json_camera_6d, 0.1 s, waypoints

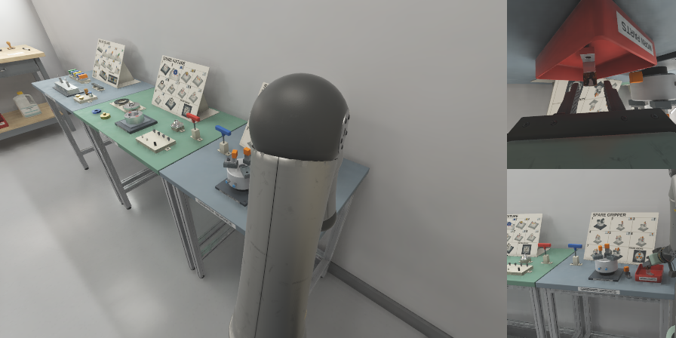R 136 86 779, -8 -9 99, -100 6 -7, 40. Camera 607, 0 -79 -61
{"arm": {"position": [0.136, 0.086, 0.779], "rotation": [0.049, 0.994, 0.093, -0.996, 0.056, -0.072], "gripper": 0.040}}

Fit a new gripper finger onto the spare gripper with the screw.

{"arm": {"position": [0.127, 0.066, 0.755], "rotation": [0.166, 0.986, -0.003, -0.966, 0.162, -0.203], "gripper": 0.040}}
